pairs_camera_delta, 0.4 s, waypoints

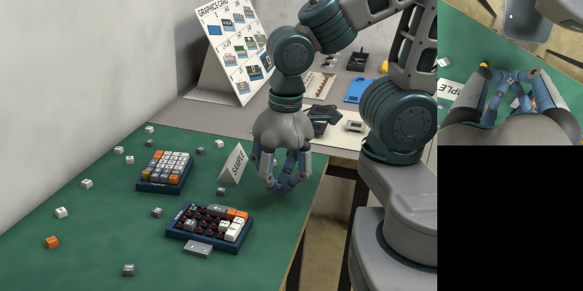R 115 73 912, -1 89 46, -60 36 -71, 11, tips 0 -15 156, 15 0 157, 0 16 156, -15 0 157. Base. Camera 530, 1 -89 -46

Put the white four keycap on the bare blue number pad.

position x=-30 y=-4 z=-35 rotation rx=-0.4 ry=+35.4 rz=+18.3 grip=-11 thumb thumb_x=+0 thumb_y=+6 thumb_z=-3 index index_x=-10 index_y=+0 index_z=-5 middle middle_x=+0 middle_y=-10 middle_z=-5 ring ring_x=+11 ring_y=+0 ring_z=-6 | base forward=+0 left=+0 turn_left=+0.0
